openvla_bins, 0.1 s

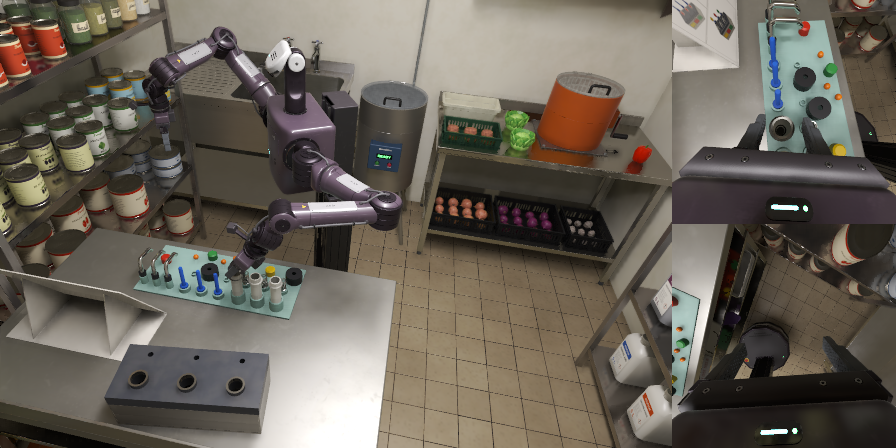R -636 -316 1653, -6 77 63, -34 -61 72, 110. L -306 132 1331, -58 48 66, 36 -57 73, 52. Base. Camera 1109, 6 -77 -63

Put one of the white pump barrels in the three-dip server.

128 128 128 128 128 128 255 128 131 131 128 128 128 120 128 128 128
